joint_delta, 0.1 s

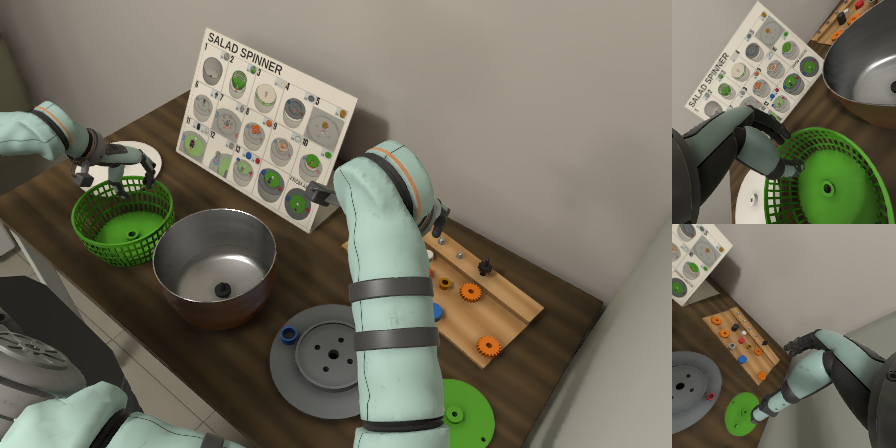R joints 33 66 -7 119 96 -111 75, 455 -329 358, 0 0 -100, 100 0 0, 81, tips 13 -10 103, 18 89 104, 3 90 105. L joints 17 52 -34 126 51 -89 76, 401 221 149, 0 0 -100, -99 11 0, 34, tips 13 -16 104, 18 -62 105, 4 -63 105. Torso joints 358. Base. Camera 53 -532 878, 53 42 -74, 64 -76 3

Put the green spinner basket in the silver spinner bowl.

R501500499499500500500500 L423530500475426628435501t500502500i500499500m500500500
